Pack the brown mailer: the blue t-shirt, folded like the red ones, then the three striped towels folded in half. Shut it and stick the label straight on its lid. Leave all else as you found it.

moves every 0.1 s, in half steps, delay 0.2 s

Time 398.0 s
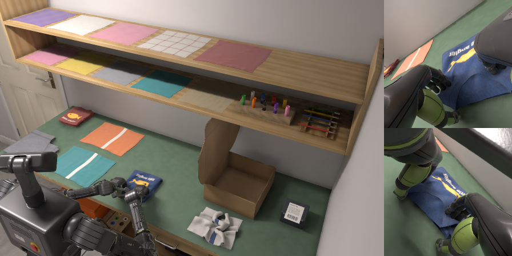C535 R431833560502597523508477597052t514513624i521580625m504580625r487580622l472582609e455808455 L404835574504597522485522404052t515487625i521420626m504420626r487419622l472418609e324808532

R500504500510500499500t502519497i500491499m501496499 L499500502504500500500t501481497i500510499m500506499l501503500
R500506504m500496499r500498500l500498500 L499500502504500500500t501482497i500510499m500507499r500503500l501503500
R500502504504502500500t501514497i500492498m500494499r500495500l500495500 L501498503i500509499m500506499r500504500l500504500
R499498502504502500500t499492502i500501501m500497501r500499500l500499500 L499498502504500497500t500495499m500505499r500505500l500505500
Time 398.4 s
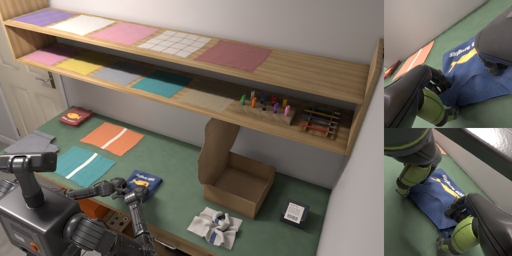C535 R431834561502596527508473596034t516526623i521573625m504577625r487575622l472577609e454809453 L404835574504597525485525404031t516472622i521427625m504425625r487426622l472424609e323808531

R498496499505500498500t499496502i500500501m500501501r500497500l500497500 L499496502505500498500t500502501i500501500m500502500r500502500l500502500
R499496502t500501500i500497500m500500501r500497500l500497500 L497498501t499509502i500498501m500500501r500499500l500499500
R499500502503500499500t500508499i500494499m500499500r500496500 L499498502503500499500t499512503i500496502m500498502l500497500
R498500503504500500500t501509498i500494499m500497499r500497500l500497500 L500498504503500499500i500498501m500500501r500499500l500499500
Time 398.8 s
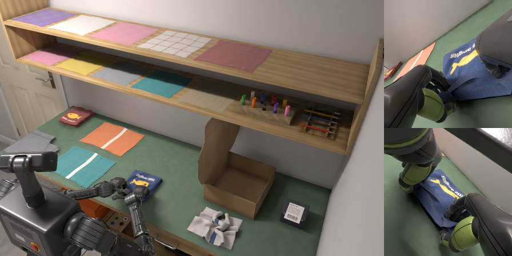C535 R431834562503595530508470595031t515527623i521571625m504574625r487572622l472574609e453810452 L405835575505596528485528405020t516466622i521433624m504430624r487430622l472429609e323808531

R499498502504500500500t501511498i500494499m500496499r500497500l500497500 L499500502504500500500t500505501r500501500
R499498502t501510497i500494499m500496499r500497500 L499498502t500501500i500501500m499500500r500504500l500504500
R499498502503500499500i500495499m500496500r500497500l500497500 L499500502503500499500t500492498i500504499m500501499r500506500l500506500
R499498502504500500500t500506498i500495499m500496499r500497500l500497500 L499500502504500497500t501484497i500508498m500503499
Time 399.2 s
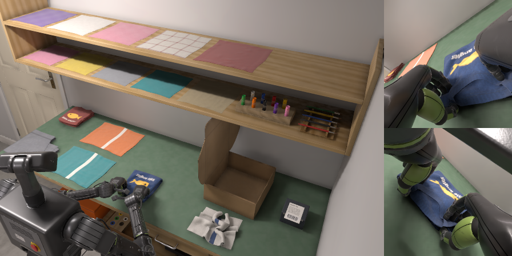C535 R431834562503594533508467594014t517538621i521564624m504571624r487568622l472569609e453810452 L405835576505595530485530406031t515476624i521430625m504430625r487429622l472427609e323808531

R499500502504500500500t500503500m500497500r500497500 L499500502505500498500t502480495i499510498m500505499
R499500502t500501500i500497500l501498500 L499498502m500504499l500502500
R499498502503500499500t499498501i500499500r500497500l501498500 Lt501490497i500507499m500504500r500503500l500503500
Rt499496502l500497500 Lt500495499l500503500
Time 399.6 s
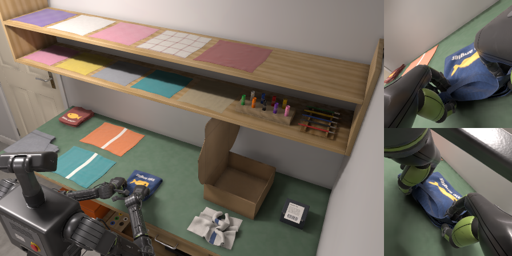C535 R432834563503594535508465593006t517542620i521561624m504567624r487564622l472566609e452810451 L405835577505594533485533407012t516462621i521436624m504433624r487435622l472433609e323808531

Rt499495502i500501500 Lt500498500i500505499r500503500l500503500
Rt499495502i500502501m500501501r500498499 Lt500501501i500504499r500503500l500503500
Rt499496501 Lt500502501i500502500
Rt499496501 Lt500503501r500502500
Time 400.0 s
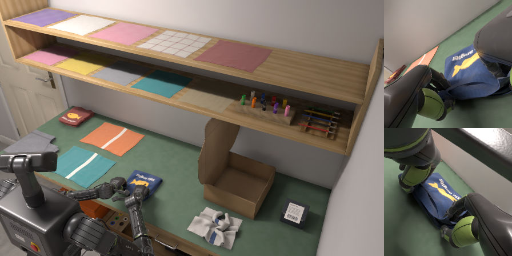C535 R432834564503593536508464593011t516538622i521561624m504566624r487562622l472563609e452811451 L405835577505594533485533407010t516461621i521437625m504435624r487438622l472436609e323808531

Rr500499500l500499500 Lt500503501i500501500r500502500l500501500
Lt500503501m500500501
Lt500502501
Ri500501500 Li499500500
Rt500498500 Ll500501500
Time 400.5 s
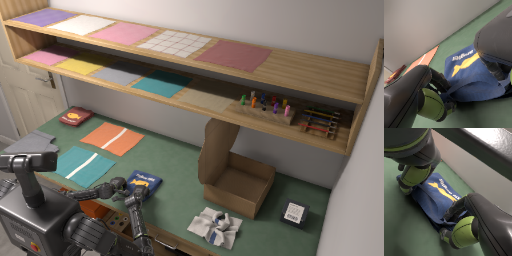C535 R432834564503593536508464593016t515534623i521563625m504567625r487561622l472562609e452811451 L405835577505594533485533407016t515468624i521437625m504436625r487441622l472438609e323808531

L500498500r500501500
Rt500498501
Lt501500500i501500500
Rt500501500i500499500 Lt501500500
R500500500t501507498i500496499m500498499 L497500501503500499500t500501500r500499500l500499500
R499502502503500499500t501513496i500493498m500496499 L499502502t500499500r500500499l501500500e499496506
R498502503t502516495i500492498m500496499 L499502502503500499500t500491498i499504499m500503499
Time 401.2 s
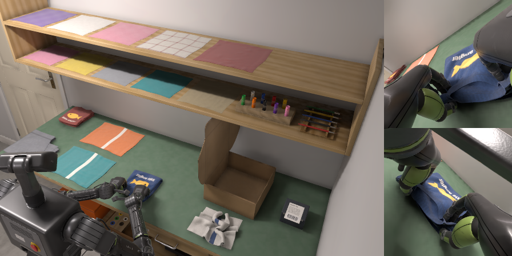C535 R432834564503593536508464593015t515535623i521562625m504566625r487561622l472562609e452811451 L405835577506594533485534407017t515469624i521437625m504436625r487441622l472439609e323808531

R498502503503500499500i500493498m500497499r500499500 L500502504503500499500t502484495i499508498m500504498l500501500
R499500502503500499500t501510496m500497499r500498500l500499500 L500502504504500500500t502481493i499509497m500505498
R499502502503500499500t501510496i499492498 Lm500504499r500501500
Re504498500 Li500508497
